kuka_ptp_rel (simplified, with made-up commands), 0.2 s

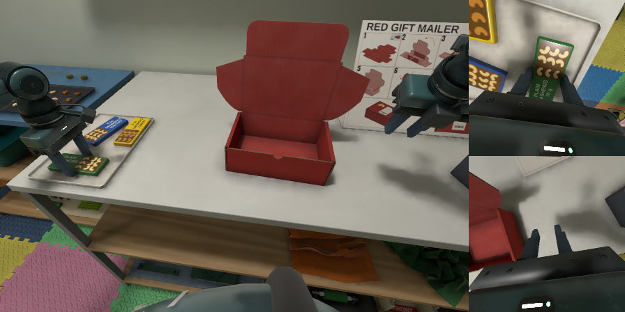R joints 92 51 -75 106 75 -92 55, 524 -238 140, 41 -2 -91, -6 -100 0, 31. L joints 73 83 -73 98 88 -91 -72, 398 479 18, -1 0 -100, -100 -6 1, 55. Torso joints 240. Base. Head 12 43. Camera 110 17 393, 72 15 -68, 21 -98 0

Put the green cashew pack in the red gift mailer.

R: PTP_REL {A1 0.59, A2 -0.40, A3 0.71, A4 -1.46, A5 1.32, A6 0.84, A7 -8.61}
R: GRIP(43.5)
L: PTP_REL {A1 1.21, A2 -0.03, A3 1.21, A4 0.05, A5 0.44, A6 -2.37, A7 0.07}
L: GRIP(46.4)
